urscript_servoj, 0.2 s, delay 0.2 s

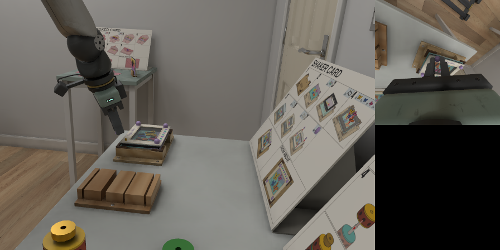R joints 31 30 3 118 -14 13 42, 497 -259 77, 29 -19 -94, 82 55 14, 13. Torso joints 468. Base. Camera -219 -504 342, 94 9 -32, 11 -99 5
servoj([0.5482, 0.5217, 0.0531, 2.0510, -0.2414, 0.2188, 0.7259])
rq_move(225)
set_torso([0.468])
set_base([0.000, 0.000, 0.0000])

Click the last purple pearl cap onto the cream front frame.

servoj([0.5786, 0.5196, 0.0714, 2.0182, -0.3570, 0.2761, 0.5619])
rq_move(255)
